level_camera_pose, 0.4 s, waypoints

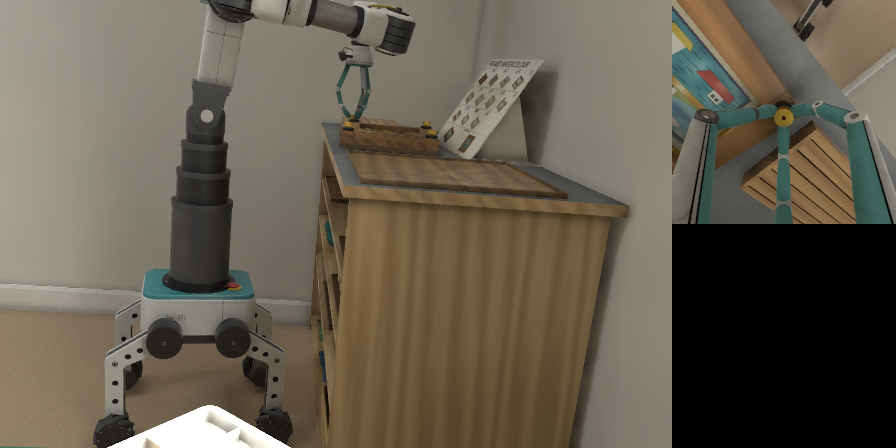R 68 149 2048, 0 100 0, -34 0 94, 19, tips 0 -16 199, 14 8 199, -13 7 199. Base. Camera 1016, 2 23 97, 100 -8 0
R517537762500600500466500594019t500500500i500500500m500500500 B500500500

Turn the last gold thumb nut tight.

R517537762500600500469500595004t500513496i485493494m515489493
